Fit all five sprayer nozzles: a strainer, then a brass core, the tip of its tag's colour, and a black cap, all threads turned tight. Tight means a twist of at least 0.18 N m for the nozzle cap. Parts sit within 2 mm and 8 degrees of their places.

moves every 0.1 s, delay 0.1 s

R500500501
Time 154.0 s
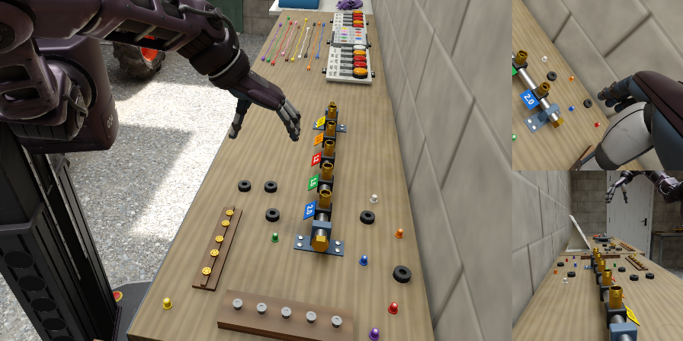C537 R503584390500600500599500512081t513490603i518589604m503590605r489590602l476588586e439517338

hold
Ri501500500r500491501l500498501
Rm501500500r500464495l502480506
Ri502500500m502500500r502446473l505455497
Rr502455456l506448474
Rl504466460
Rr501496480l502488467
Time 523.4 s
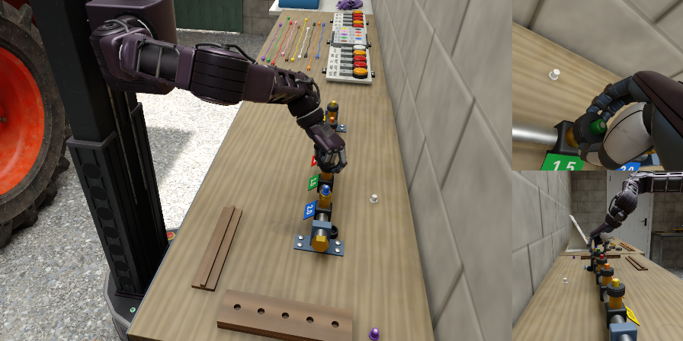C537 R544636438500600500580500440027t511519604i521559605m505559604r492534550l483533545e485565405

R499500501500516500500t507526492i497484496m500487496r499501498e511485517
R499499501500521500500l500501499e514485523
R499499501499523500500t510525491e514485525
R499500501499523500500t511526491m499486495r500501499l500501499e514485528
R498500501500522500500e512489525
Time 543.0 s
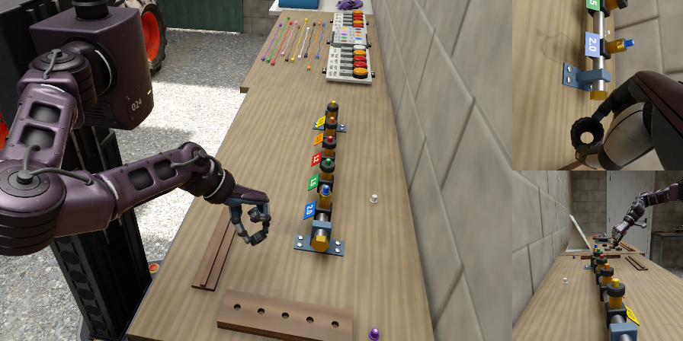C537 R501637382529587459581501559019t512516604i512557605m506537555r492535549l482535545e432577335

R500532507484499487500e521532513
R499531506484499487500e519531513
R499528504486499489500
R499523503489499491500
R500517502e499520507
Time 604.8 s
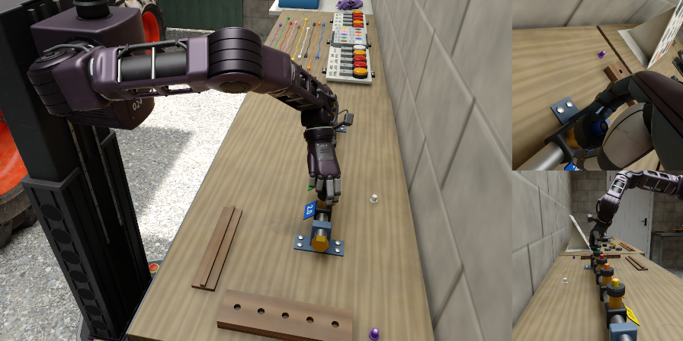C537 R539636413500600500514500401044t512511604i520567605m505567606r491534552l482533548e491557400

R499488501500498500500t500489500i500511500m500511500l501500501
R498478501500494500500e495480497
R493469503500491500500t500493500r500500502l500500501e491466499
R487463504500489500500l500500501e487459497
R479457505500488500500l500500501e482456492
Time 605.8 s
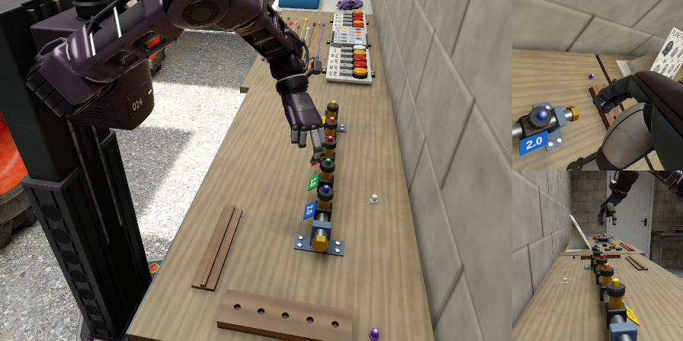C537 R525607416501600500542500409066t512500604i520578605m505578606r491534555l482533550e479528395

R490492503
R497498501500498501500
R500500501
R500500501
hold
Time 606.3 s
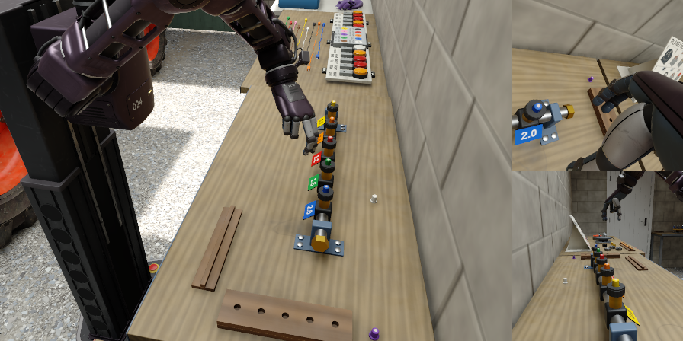C537 R522604416500600500547500412066t512500604i520578605m505578606r491534555l482533550e474523394

hold
hold
hold
hold
hold
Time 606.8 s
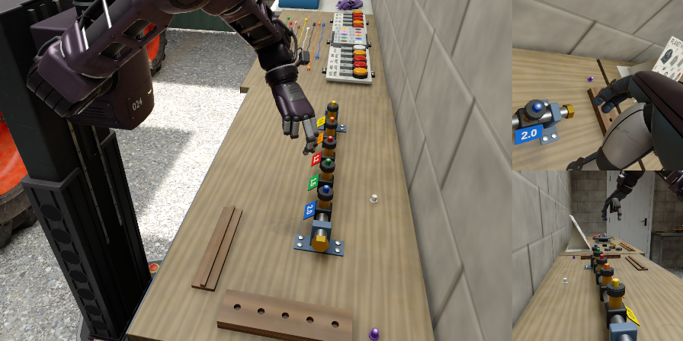C537 R522604416500600500547500412066t512500604i520578605m505578606r491534555l482533550e474523394

hold
hold
hold
hold
hold
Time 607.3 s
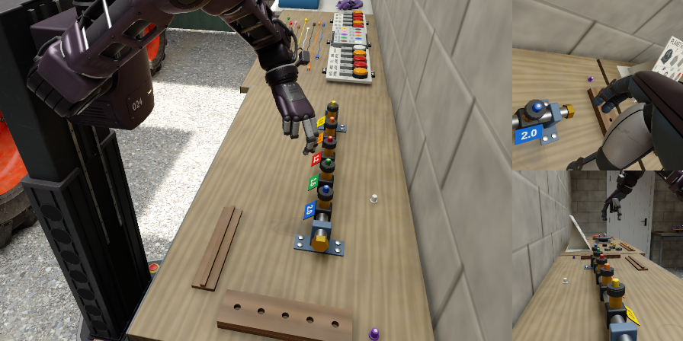C537 R522604416500600500547500412066t512500604i520578605m505578606r491534555l482533550e474523394

done
